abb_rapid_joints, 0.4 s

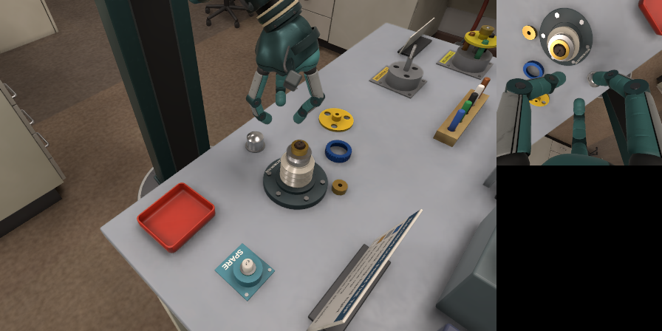R joints 10 14 103 20 -82 152, 504 -37 152, -1 0 -100, -93 -37 1, 44, tips 0 -30 153, 26 15 153, -26 15 153. Torso joints 835. Base. Camera 831 -360 516, -53 40 -74, 62 79 -2
MoveAbsJ [10.1,14.0,102.8,20.3,-82.3,151.6], vmax, fine, tool0;
g_MoveTo 44.1;
Set_thumb [0.0,-30.4,152.7];
Set_index [26.2,15.1,152.7];
Set_middle [-26.4,15.2,153.0];
Set_torso [834.9];
Set_base [0.0,0.0,0.0];

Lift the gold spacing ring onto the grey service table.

MoveAbsJ [9.3,21.1,87.3,20.6,-74.0,148.7], vmax, fine, tool0;
g_MoveTo 43.7;
Set_thumb [0.0,-29.6,152.6];
Set_index [26.4,14.9,152.6];
Set_middle [-26.2,15.8,153.0];
Set_base [0.1,0.0,0.0];
